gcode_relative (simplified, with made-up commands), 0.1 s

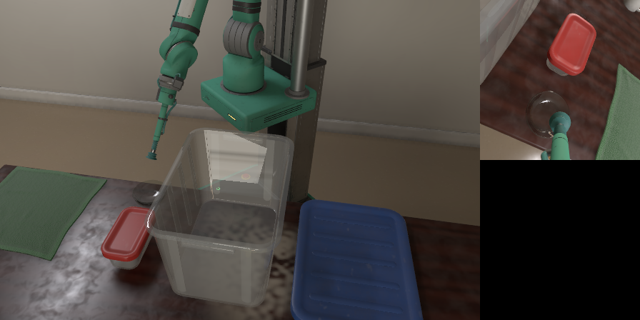R 529 215 136, 49 22 -84, 87 -18 46, 40. Camera 836 1122 844, -44 -65 -61, -83 56 0

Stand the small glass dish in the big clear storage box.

G91 G1 X3.7 Y1.8 Z-17.8
